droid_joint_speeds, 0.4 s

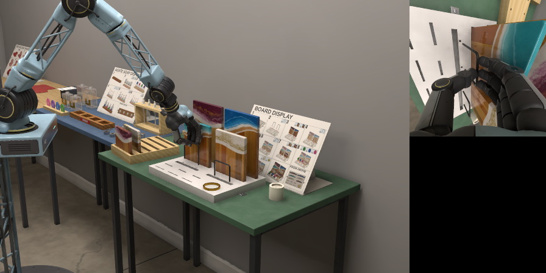R joints 22 33 25 117 32 9 -68, 752 66 149, 42 29 -86, 71 48 51, 0, tips 0 -13 175, 30 9 178, 0 10 177, -30 10 177. Torso joints 527. Base. Camera 595 -2060 812, 10 95 -29, 99 -10 0

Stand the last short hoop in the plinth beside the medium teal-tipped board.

[-0.23, -0.05, -0.18, 0.05, 0.01, -0.11, 0.13, 1.00, 0.000, 0.000, 0.000, 0.000, 0.000, 0.000, 0.000, 0.000, 0.000, 0.000, 0.000, 0.000, 0.000, 0.000, 0.000, 0.000]
